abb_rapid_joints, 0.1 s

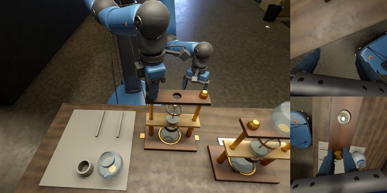R joints -23 70 38 0 -109 105, 694 43 295, 0 0 -100, 99 13 0, 25. L joints 11 15 101 1 -111 124, 521 300 79, 9 0 -100, -71 -70 -6, 94. Torso joints 621. Base. Camera 1035 -22 648, -67 9 -74, 15 99 -2
T_ROB_R: MoveAbsJ [-22.8,70.4,38.3,0.0,-108.8,105.5], vmax, fine, tool0;
T_ROB_R: g_MoveTo 25.3;
T_ROB_L: MoveAbsJ [11.4,14.6,101.3,1.2,-110.8,123.6], vmax, fine, tool0;
T_ROB_L: g_MoveTo 94.0;
Set_torso [621.2];
Set_base [0.0,0.0,0.0];

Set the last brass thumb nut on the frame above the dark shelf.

T_ROB_R: MoveAbsJ [-22.8,70.5,38.0,0.0,-108.6,131.9], vmax, fine, tool0;
T_ROB_R: g_MoveTo 0.1;
T_ROB_L: MoveAbsJ [11.4,14.7,101.2,1.2,-110.8,123.6], vmax, fine, tool0;
Set_base [0.0,0.1,0.0];
